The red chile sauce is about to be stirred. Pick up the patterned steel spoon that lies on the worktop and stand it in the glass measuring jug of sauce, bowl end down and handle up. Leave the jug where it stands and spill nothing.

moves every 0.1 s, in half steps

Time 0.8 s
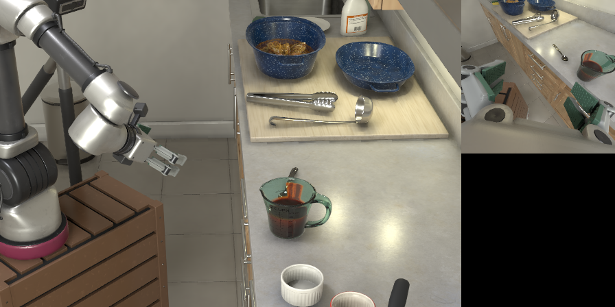C530 R458722624544559568571524433112

R586526556471484505460
R587524555473484504460
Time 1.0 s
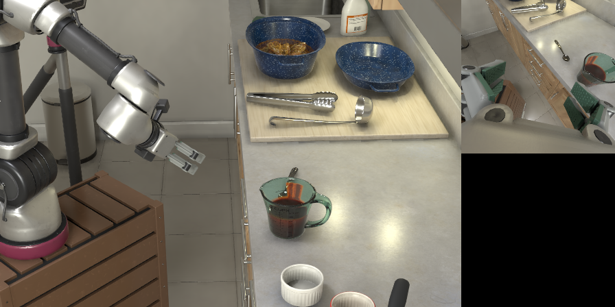C530 R467725630538566564574519436112

R587522555475484503460
R588520557475484503460
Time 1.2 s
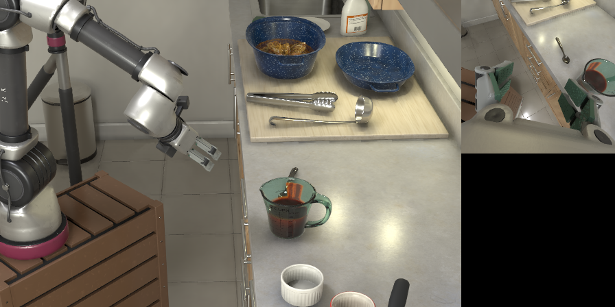C530 R477728636533573560578515439083

R588520557474482502460
R588520557476482501472
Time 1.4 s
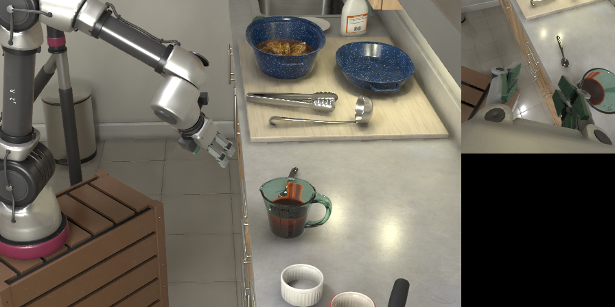C530 R486731641528578556582511444072

R588522557476482501500
R588526557478482500500
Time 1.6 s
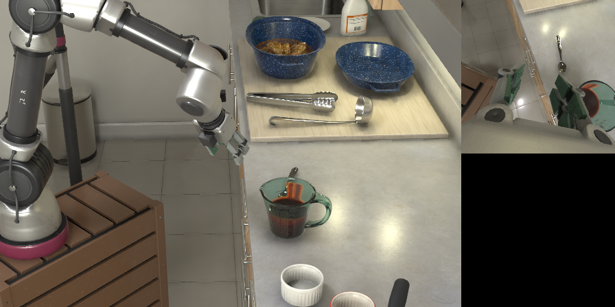C530 R495733647523583551586507449050

R587528555479482502500
R585532554480482501500
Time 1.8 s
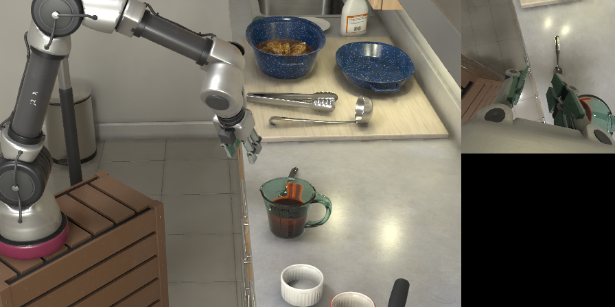C530 R505737653518587546589505455046

R585538554482482500500
R582542553484482499500
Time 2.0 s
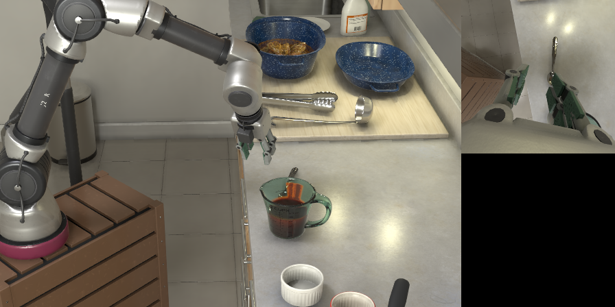C530 R514741659515590541592503461046

R578546550486482498500
R569546544487484497500
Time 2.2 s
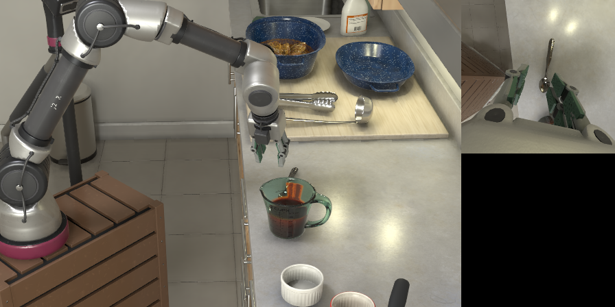C530 R522747664512592537594501467046

R559542538490486498500
R545532529494490496500
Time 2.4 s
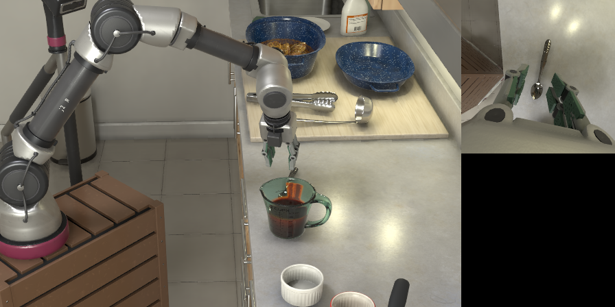C530 R528751667510593535596500472046

R532522520496494497500
R516512510498496496500
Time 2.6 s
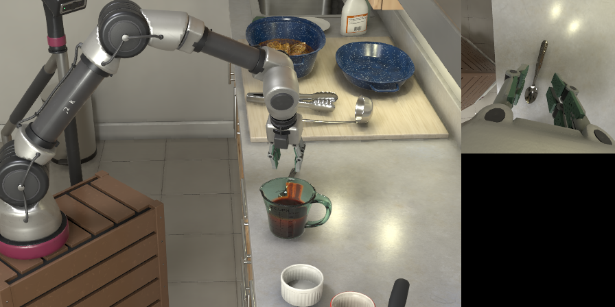C530 R531754669510593534597499474046

R506504504
hold
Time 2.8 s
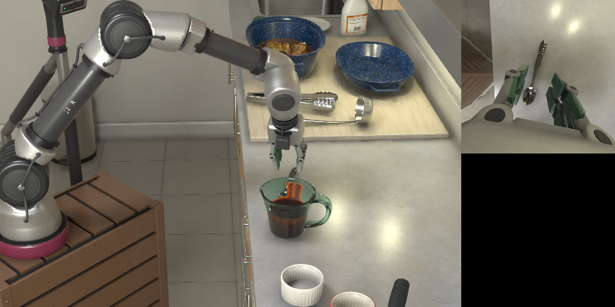C530 R531754670511593534597498474046

R497496499
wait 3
R496494500
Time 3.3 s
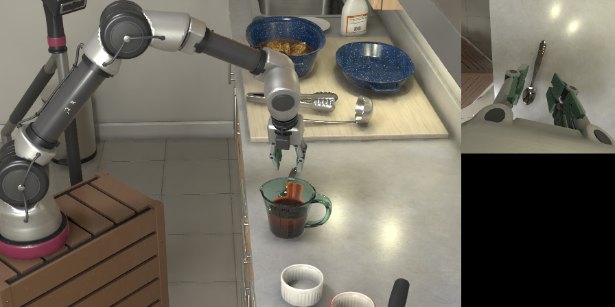C530 R531754669511593534597498474046

R495492498
hold
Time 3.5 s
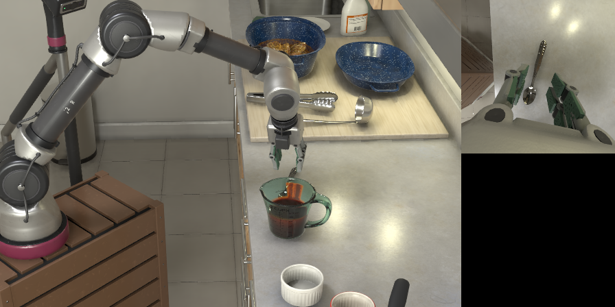C530 R531754669511593534597498474046

hold
hold
R499496512500500500490
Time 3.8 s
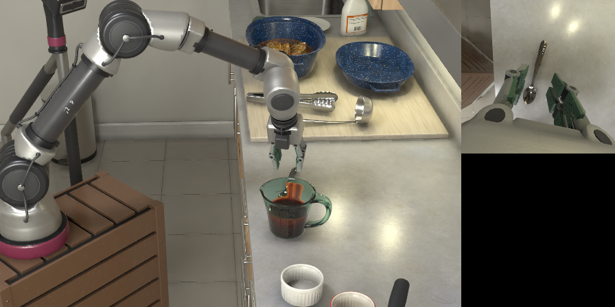C530 R531754669511593534597498474046

R503496528
R507498546
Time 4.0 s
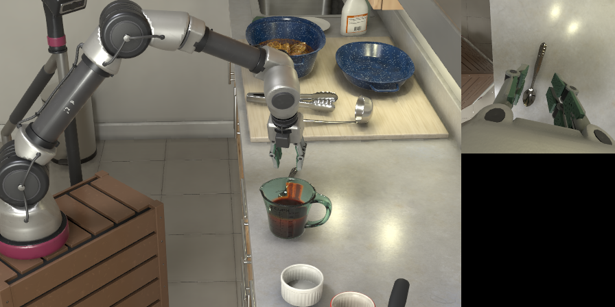C530 R531753672511593534597498474046

R511500559
R513506572
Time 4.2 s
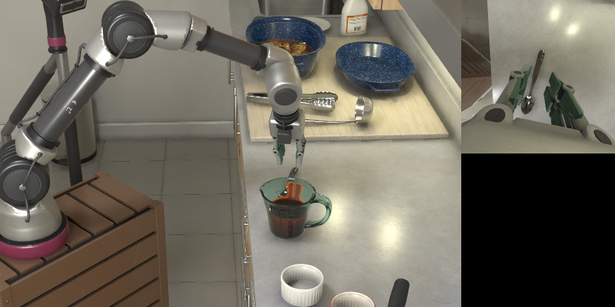C530 R533754678511593534597498474036

R514512573
R512524561
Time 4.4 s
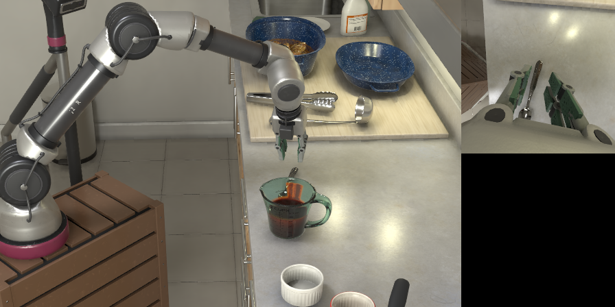C530 R534756686510594534597498474036

R510534547
R503544528
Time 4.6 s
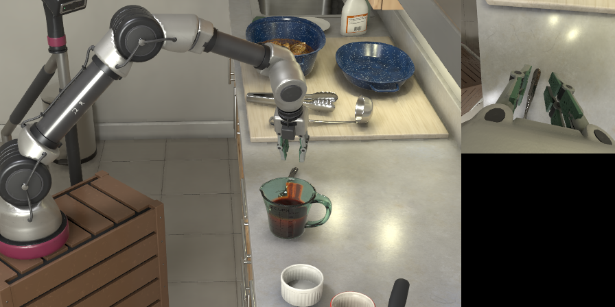C530 R536759691511594534597498474036

R500542513
R499536503
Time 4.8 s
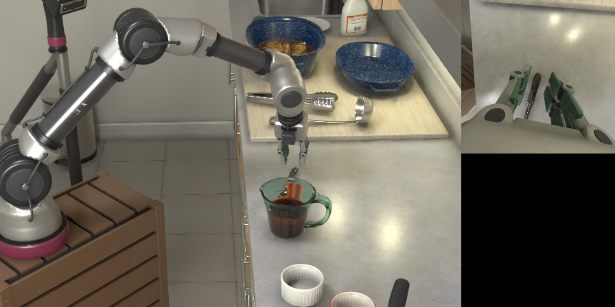C530 R536765692511594534597498474036

R498528501
R497520499
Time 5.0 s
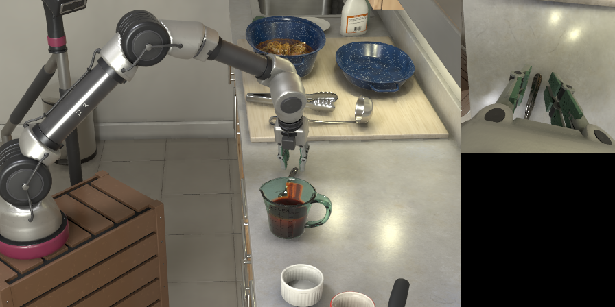C530 R536768693511593534597498474036

R496512500
R497504499
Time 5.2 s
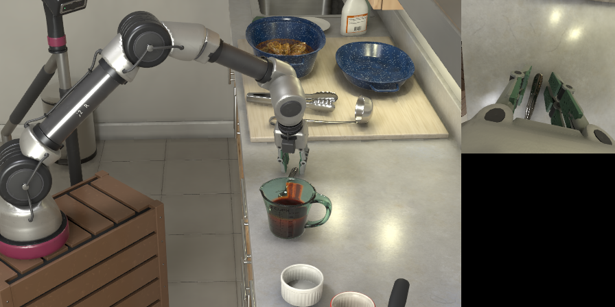C530 R536770693511593534597498474036

hold
hold
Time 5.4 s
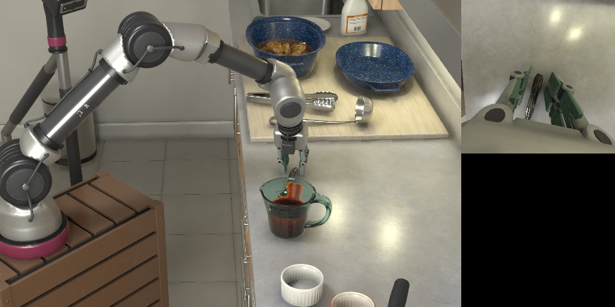C530 R536770693511593534597498474036

hold
R497496499500500500464
hold
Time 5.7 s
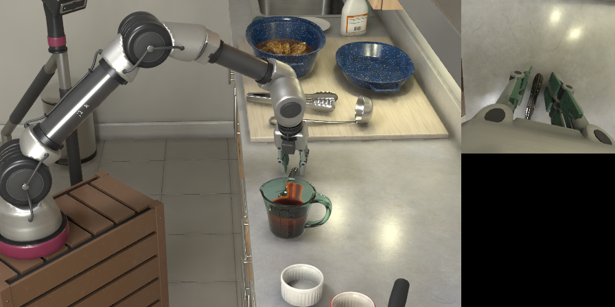C530 R536770692511593534597498474036

hold
hold
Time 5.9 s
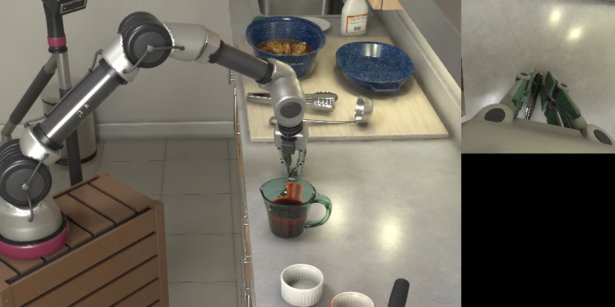C530 R536770692511593534597498474016

hold
hold
R496486502
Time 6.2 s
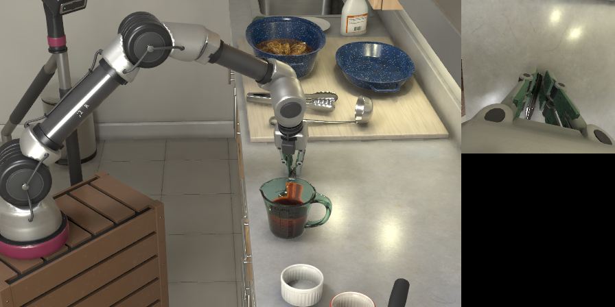C530 R536770692511593534597498474016

R496470500
R498444496504504498500
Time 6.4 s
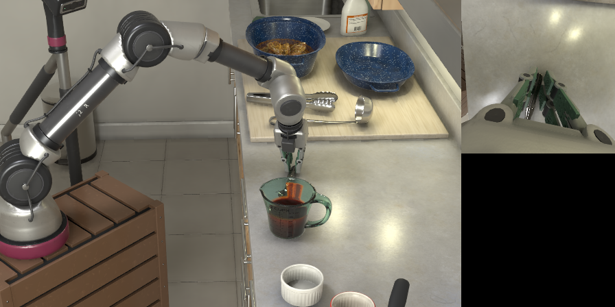C530 R536768693511593534597498474016

R497420490512510496500
R497408486520514495500
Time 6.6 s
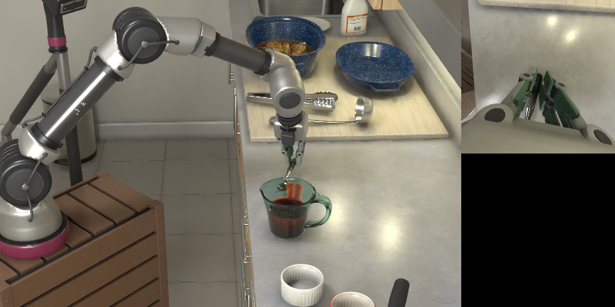C530 R536760692513592537596498471016

R499408480525520492500
R502414477526524489500
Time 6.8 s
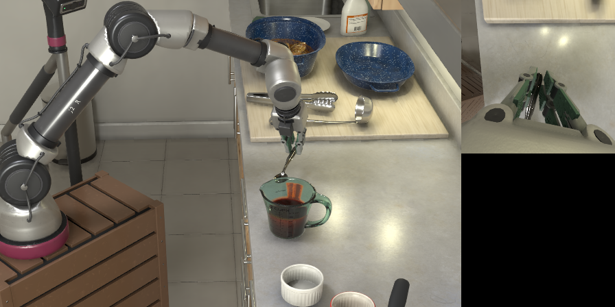C530 R537751690519588544593498464016

R501418470527524487500
R500420464527524487500
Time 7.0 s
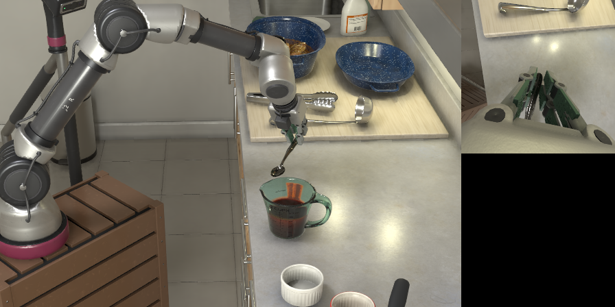C530 R537742687527582550589498455016

R500422460527524487500
R502426454526524485500
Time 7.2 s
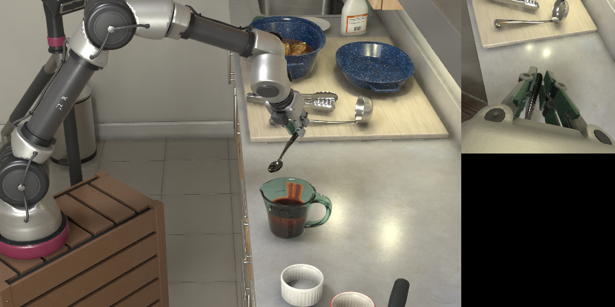C530 R537735683536576555585498447016

R502430450525524483500
R501434444524524481500
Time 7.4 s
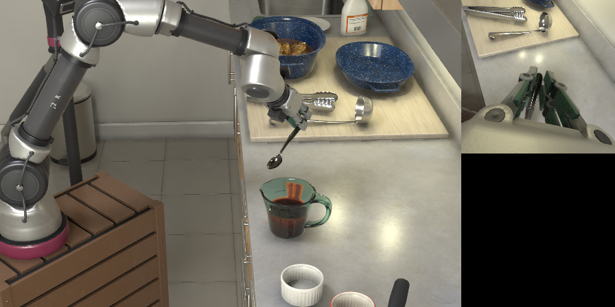C530 R538727678545568558580498440016

R502438441523526480500
R504444436523524480500
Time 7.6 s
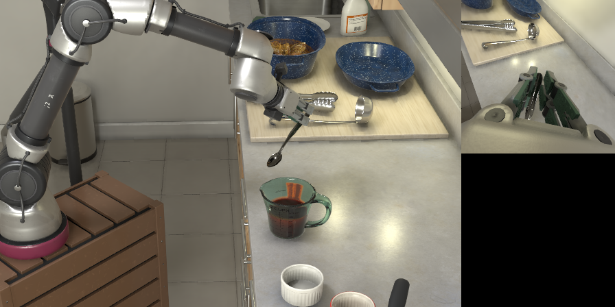C530 R539721671555559559574498432016

R504450431522524478500
R504454427522524478500
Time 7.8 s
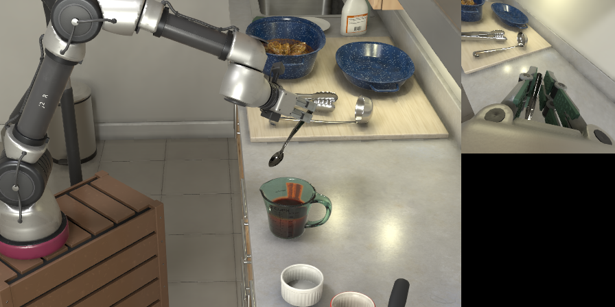C530 R539716664565550558567498426016

R502458423520524477500
R505464420520524477500
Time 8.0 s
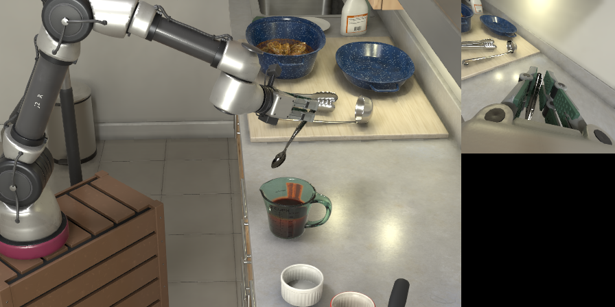C530 R540712656574540555560499420016

R506468417519524475500
R506474417515520477500
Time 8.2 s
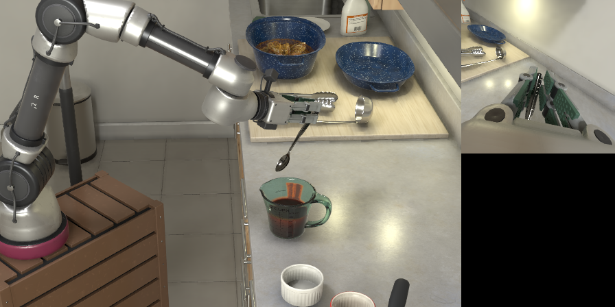C530 R541709647581530550553500415016

R503482420511516481500
R503490434507510488500
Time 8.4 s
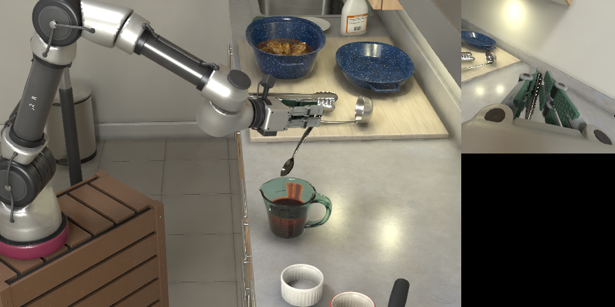C530 R541707638586522546547500412016

R501494453505506493500
R499496471
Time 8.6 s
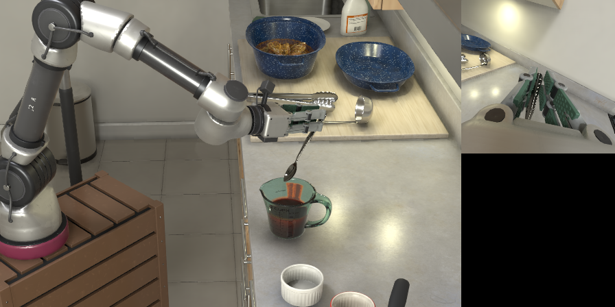C530 R542706633588518544545500411016

hold
hold
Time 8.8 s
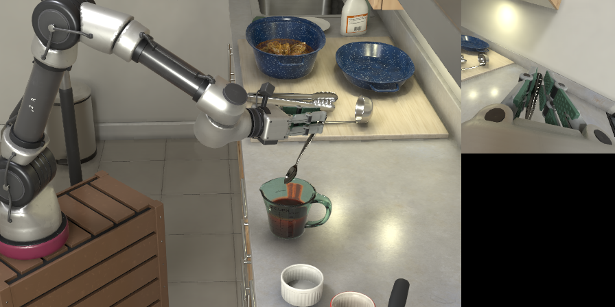C530 R542706631588518544545500411016

hold
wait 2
R499498503
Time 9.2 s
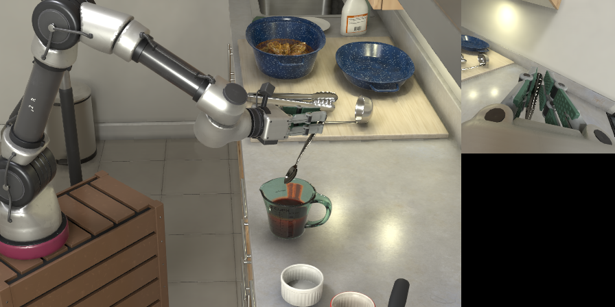C530 R542706631588518544545500411016

hold
hold
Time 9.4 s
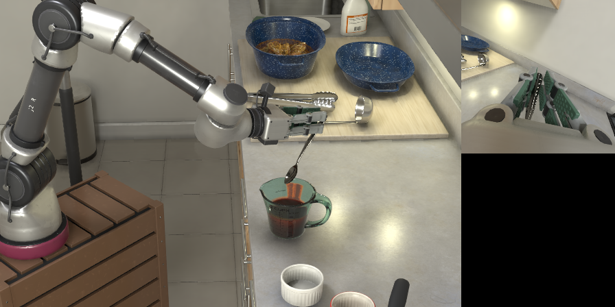C530 R542707631588518544545501411016

hold
R498506501
R497520499
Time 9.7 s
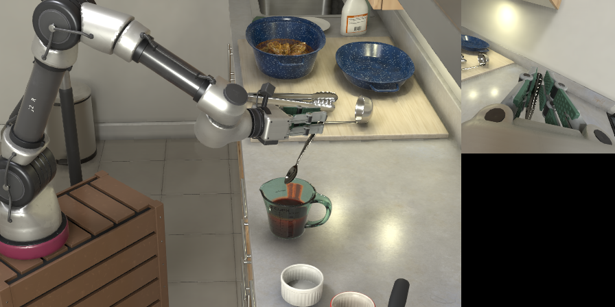C530 R542707631588518544545500411016

R497540499
R496554497
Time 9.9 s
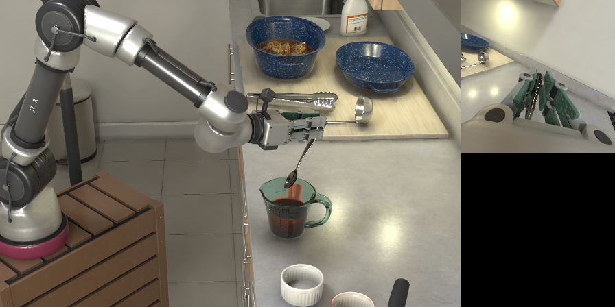C530 R542711631588518544545500411016

R498562496499500498500
R496564497
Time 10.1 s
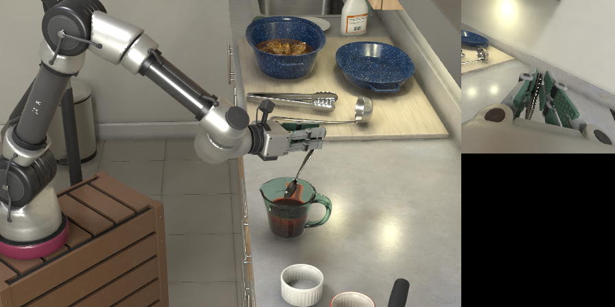C530 R542718631588518544545500411016

R497560499
R498552501
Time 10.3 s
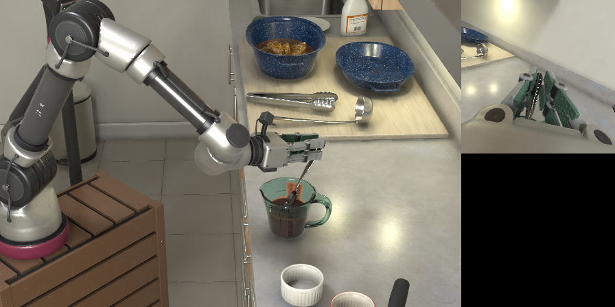C530 R542725630588518544545500411016

R498544501
R496538502
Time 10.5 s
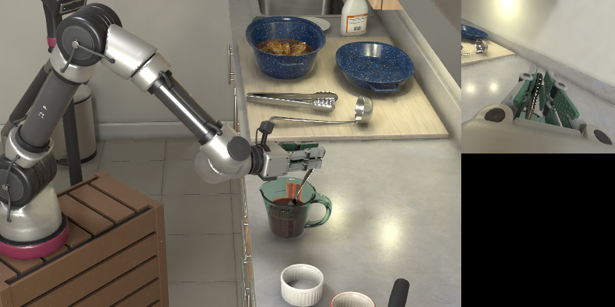C530 R542730630588518544545500411016

R496530502
R498526501
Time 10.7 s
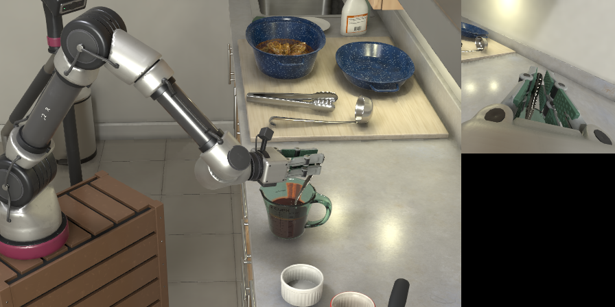C530 R542734630588518544545500411016

R498516501
R497510499
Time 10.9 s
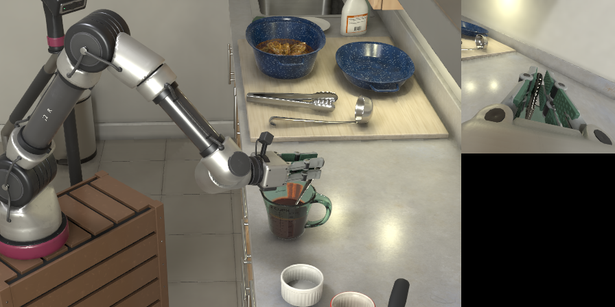C530 R542736630588518544545500411016

R497504499
hold
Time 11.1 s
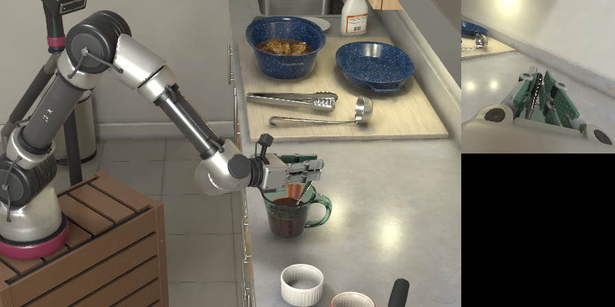C530 R542737630588518544545500411016

hold
hold
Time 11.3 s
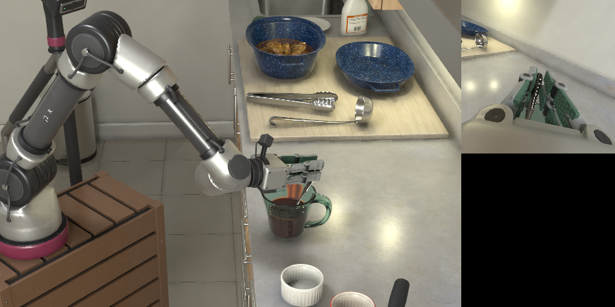C530 R542737630588518544545500411016

R498496501500500500514
hold
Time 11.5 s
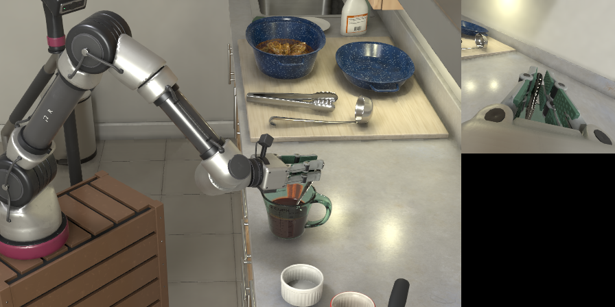C530 R542737630588518544545500411016

hold
hold
